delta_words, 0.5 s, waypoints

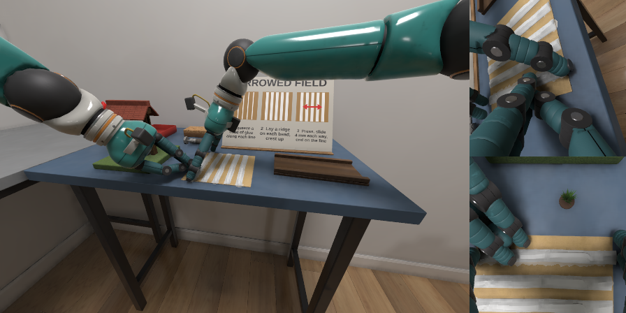R -84 174 363, -42 90 7, 11 -2 99, 126, tips 0 -80 143, 12 74 146, -12 80 143. L -114 180 311, 65 69 31, -36 64 -68, 0, tips 0 -18 141, 12 -20 157, -12 -20 158. Base. Head -5 25. Camera 990, 0 42 91, 100 0 0

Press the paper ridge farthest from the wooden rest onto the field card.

R left 1 down 3 near 2 tipaway 0 close 1t500503501i500501500m500495502 L left 1 down 3 near 1 tipnear 1t500484485i500506499m500531492 B500500500
